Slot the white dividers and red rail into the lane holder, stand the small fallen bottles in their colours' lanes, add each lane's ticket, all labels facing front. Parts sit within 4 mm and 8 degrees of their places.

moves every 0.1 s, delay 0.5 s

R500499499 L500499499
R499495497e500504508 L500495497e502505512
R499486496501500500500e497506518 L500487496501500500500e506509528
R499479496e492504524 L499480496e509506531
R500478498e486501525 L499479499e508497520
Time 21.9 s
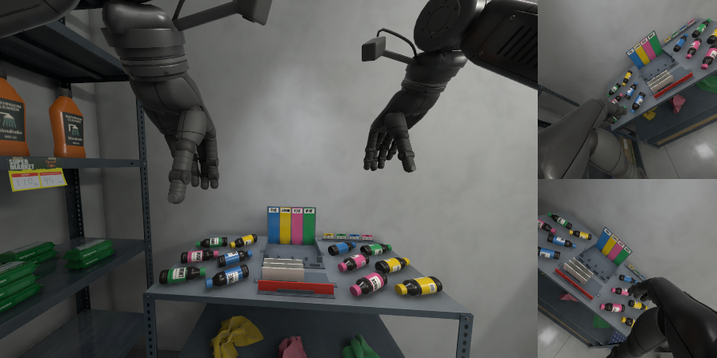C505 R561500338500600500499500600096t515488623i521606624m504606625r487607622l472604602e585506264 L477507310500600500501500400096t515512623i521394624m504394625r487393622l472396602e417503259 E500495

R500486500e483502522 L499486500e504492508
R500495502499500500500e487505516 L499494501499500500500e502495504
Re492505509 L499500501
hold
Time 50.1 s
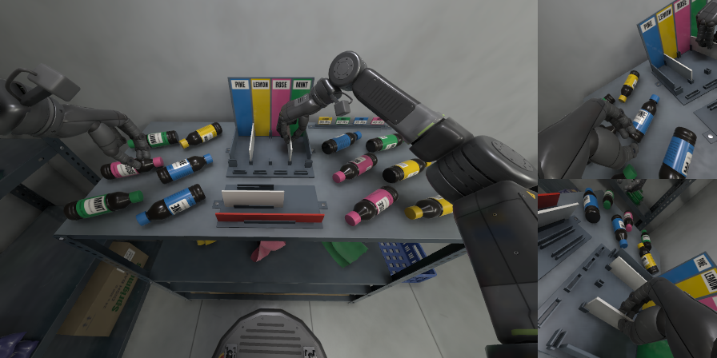C548 R518581366495599513400494507000t515539624i524553626m506554625r490542556l478542551e587552300 L432561321517598500499500400013t515467625i524439625m507438625r490460566l479461560e367542248 E502540

Rt500499500i500501500m500501500 L561510491501500508500
Rt500498500i500503500m500502500 L567512490501500508500
R501497499t500498500i500503500m500503500 L568513490501500508500e545470562
R501487499t500495500i499506500m500505500r500499501l500499501 L567512489501500508500
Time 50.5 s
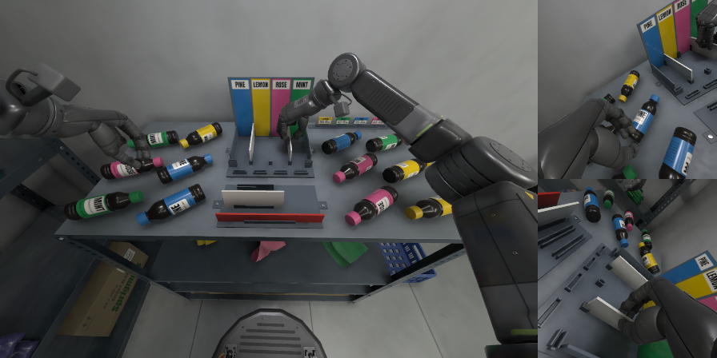C548 R518581366495599513400494507000t515539624i524553626m506555625r490542556l478542551e587552301 L434562321516599500499500400013t515467625i524439625m507439625r490460566l479461560e369540251 E502540

R502477496500502500500t500497500i499506500r500497503l500500503 L568512488501500509500
R512471488498510500500r500498506l500499504e518485492 L567512488501500508500
R524472478496519500500t500499500i500502499l501498506e536484484 L566512489502500508500e579478547
R535478471495527501500e549486475 L557510491502500507500e572483534
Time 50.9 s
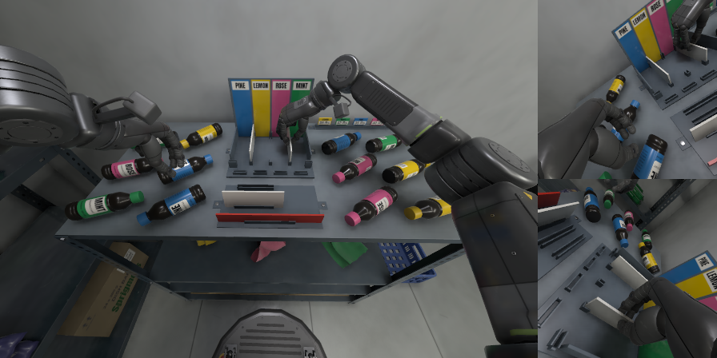C548 R518581367495599513400494507004t515537624i524555626m507556625r490542556l478542551e587552301 L453566319508600501499501400013t515467625i524439625m507439625r490460566l479461560e376534266 E502540

R539485467494530501500r500500502l500499502 L546507492501500506500e558488523
R540490465494531502500r500500502l500500502 L526504495e534494511
R538492466493531502500r500500502 Le513499504
R537492466493531503500r500500502
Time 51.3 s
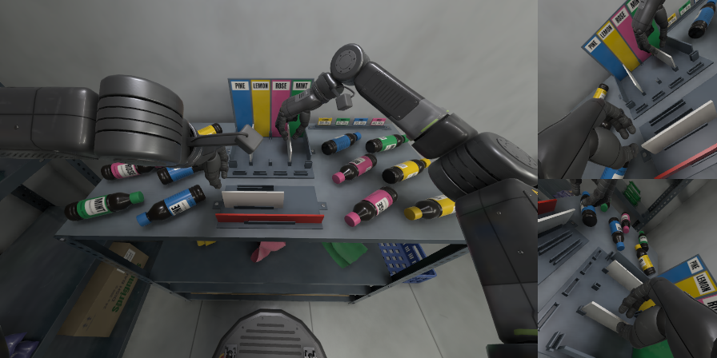C548 R520574364496599512401495514013t515533624i523561626m507561625r490540560l478541554e593547298 L480571314496600502499502400013t515467625i524439625m507439625r490460566l479461560e406521292 E502540

R537491466494532503500r500500502 L498499499
R539491466494532503500r500500502l501499501
R540491466495532504500
R540492466495531505500
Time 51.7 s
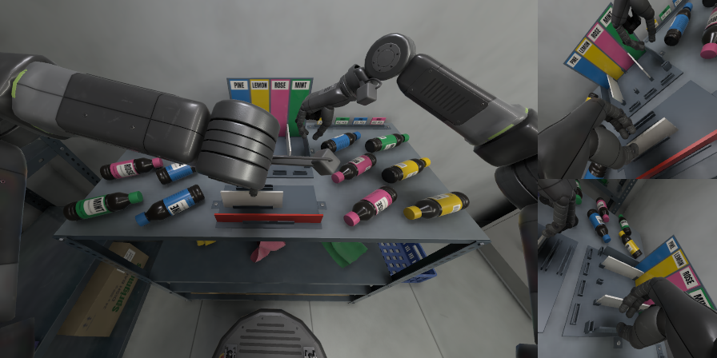C548 R534569352498600506414495550014t515533624i523561625m507561625r490540563l478540558e611544285 L494574312489599503499503400013t515467625i524439625m507439625r490460566l479461560e421518298 E502540

R539491465496531505500
R539491465496531505500
R538491466497531505500
R532493471497526505500
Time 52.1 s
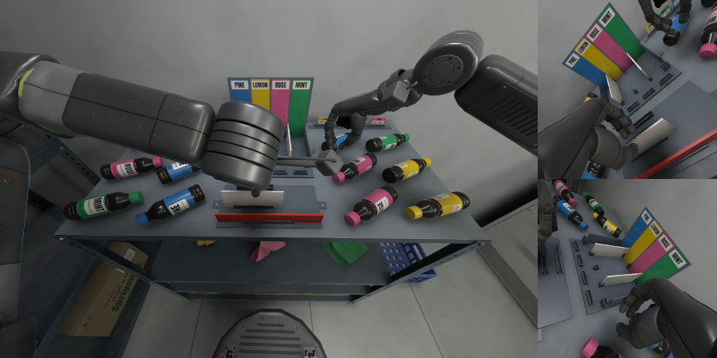C548 R547566341495600501437497577014t515533624i523561625m507561625r490540565l478539559e621542274 L494574312489599503499503400013t515467625i524439625m507439625r490460566l479461560e421518298 E502540

R525495477498520504500
R513496487499512502500
R505497494
hold
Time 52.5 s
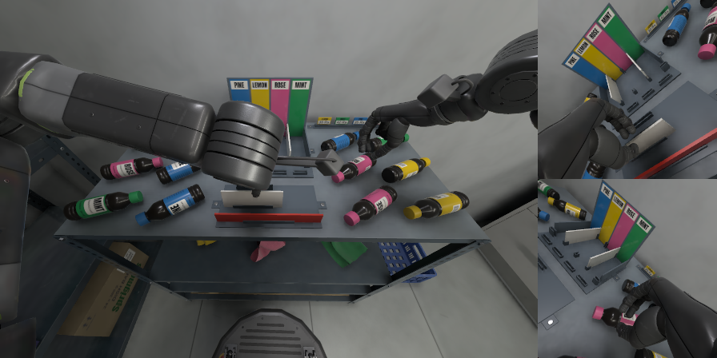C548 R563563327487599499478498597014t515533624i523561625m507561625r490540566l479539560e633543255 L494574312489599503499503400013t515467625i524439625m507439625r490460566l479461560e421518298 E502540

hold
hold
hold
R498499499
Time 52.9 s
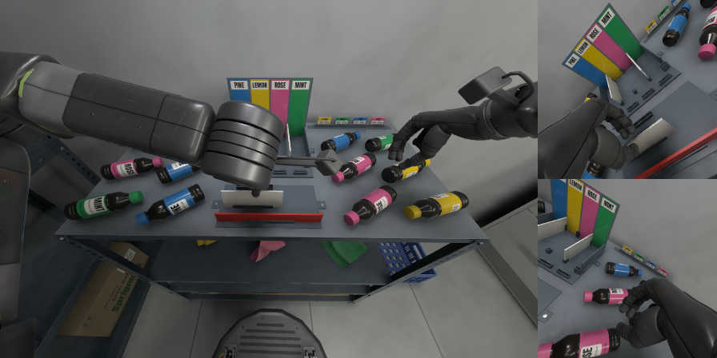C548 R572561320482598501502499600014t515533624i523561625m507561625r490540566l479539560e635543247 L494574313489599503499503400013t515467625i524439625m507439625r490460566l479461560e421518298 E502540

R497499499 L498499499
L497499500
hold
hold
hold
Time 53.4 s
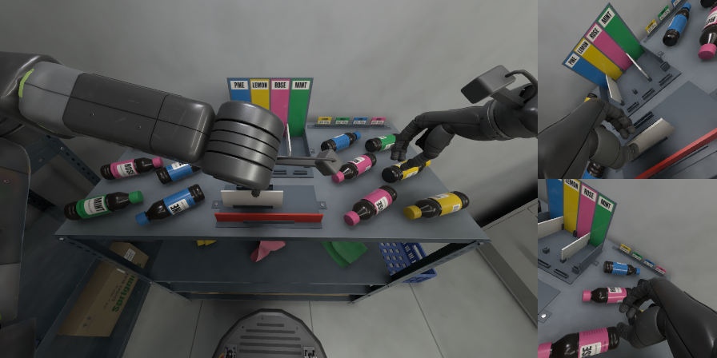C548 R572561320483598501502500600014t515533624i523561625m507561625r490540566l479539560e635543247 L494574313489599503499503400013t515467625i524439625m507439625r490460566l479461560e421518298 E502540

L499504501
L499509503
L499514503
L499514502
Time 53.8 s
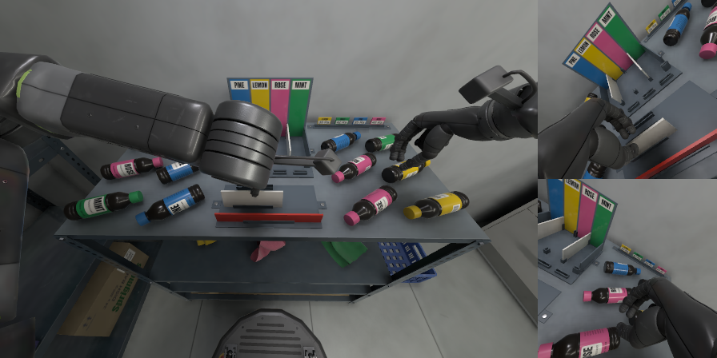C548 R572561320483598501501500600014t515533624i523561625m507561625r490540566l479539560e635543247 L494574313489599503499503400013t515467625i524439625m507439625r490460566l479461560e420518298 E502540

L499513500
L499509499
L500505499
hold
hold
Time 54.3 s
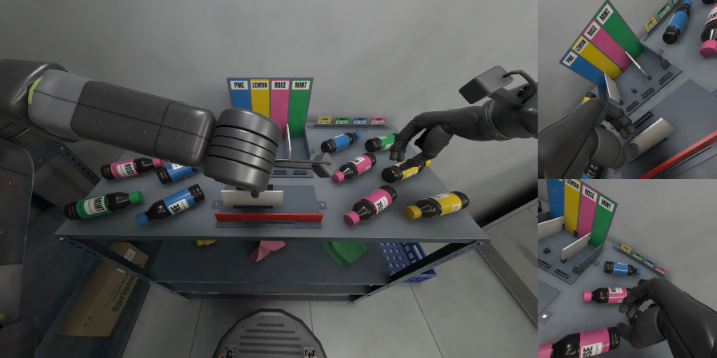C548 R572561320483598501502500600014t515533624i523561625m507561625r490540566l479539560e635543247 L494578314489599503499503400013t515467625i524439625m507439625r490460566l479461560e420521299 E502540

hold
Lt500497500i500503500m500503500
L498500499t500494500i500505500m500505500
Li500505500m500505500
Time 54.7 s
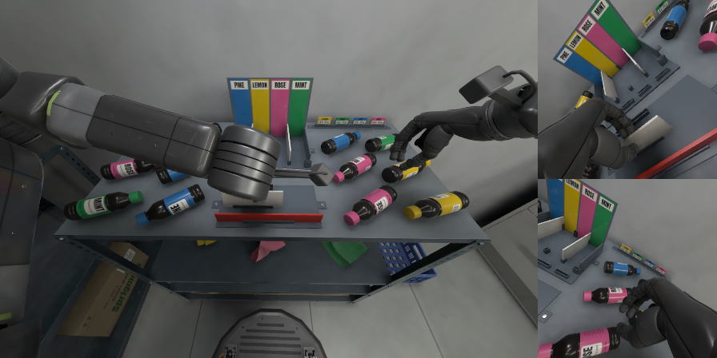C548 R572561320483598501501500600014t515533624i523561625m507561625r490540566l479539560e635543247 L494581314489599503499503400013t515467625i524439625m507439625r490460566l479461560e421522300 E502540

Lt500495500i500506500m500506500
Lt500495500i500505500m500506500
Lt500499500i500504500m500501500
Lt500494498i499501499m499502498l500500499
Lt501489496i499503498m499503497r500500497l500500497
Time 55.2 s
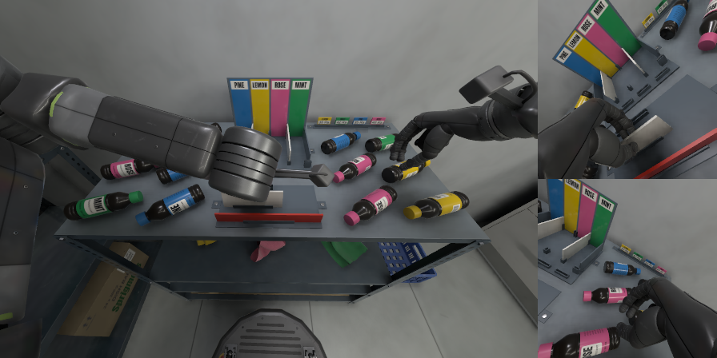C548 R572561320483598501502500600014t515533624i523561625m507561625r490540566l479539560e635543247 L494582314489599503499503400004t515463625i524443626m507444626r490460566l479461560e421522300 E502540

Lt501488495m499505497
Lt501489496i499505498m500506497l501500497
Li499506498r500500497l501499498
Ll501499498
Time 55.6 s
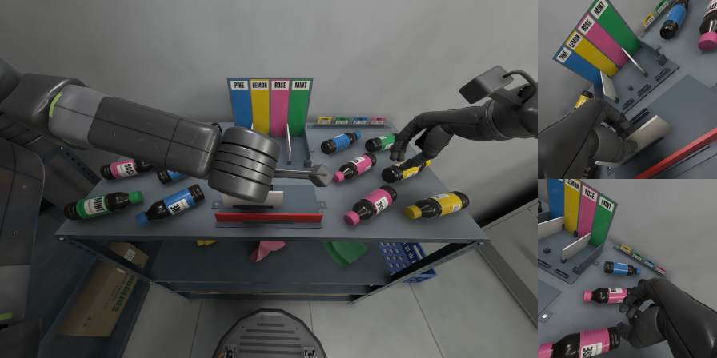C548 R572561320483598501501500600014t515533624i523561625m507561625r490540566l479539560e635543247 L494582314489599503499503400001t515462625i524446626m507446626r490460566l479461560e421522300 E502540

Lr500500497l500500498
L499496499r500500497l500500498
L499492499
L499481499m499506498r500499497l500499498
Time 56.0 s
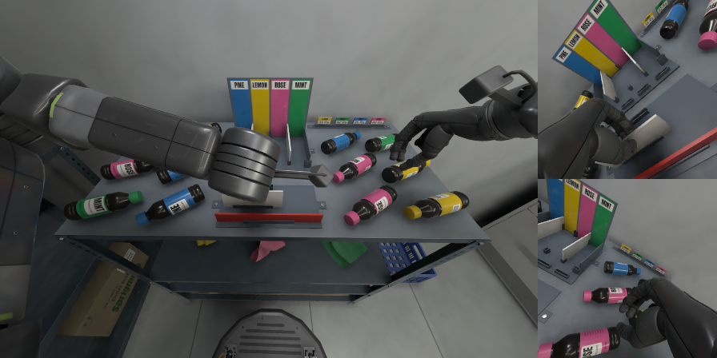C548 R572561320483598501501500600014t515533624i523561625m507561625r490540566l479539560e635543247 L494582314489599503499503400000t515460624i524446625m506445625r490460563l479461557e421522300 E502540

L499469499
L500461505501505500500
L502462514501514500500r499499499l500499498e485488489
L503472524500523500500
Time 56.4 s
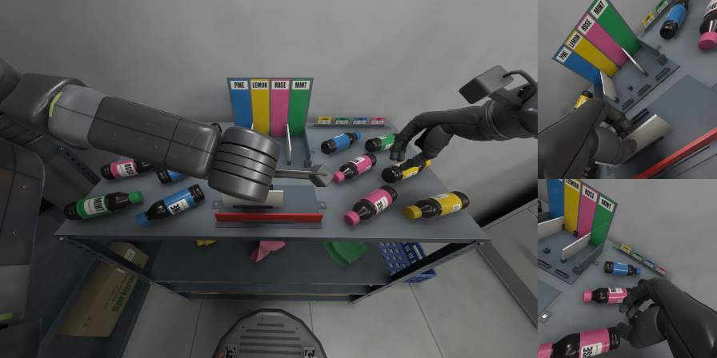C548 R572561320483598501501500600014t515533624i523561625m507561625r490540566l479539560e635543247 L494581314489599503498503400000t515461624i524446625m507446625r491460559l479460554e421522300 E502540

R498499500 L504484531500529499500
L504494534500532499500r500498499
L504497535501533499500
L505498535501533500500
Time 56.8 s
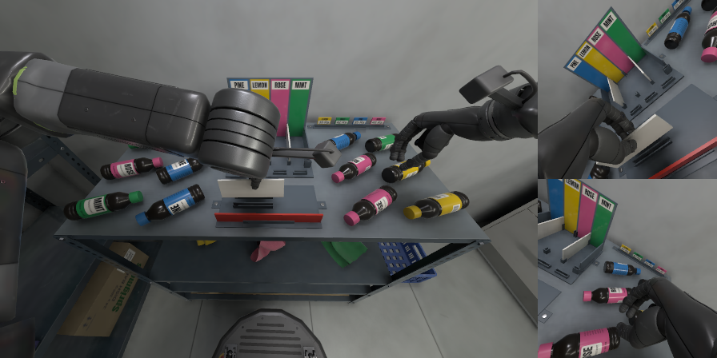C548 R572561320483598501501500600014t515533624i523561625m507561625r490540566l479539560e635543247 L494569316489599505492504400000t515461624i524446625m506446626r490459557l479459552e418517297 E502540

L505498534501533500500
L505498534501533500500
L504498534501533499500
L504498535501533499500e510518510
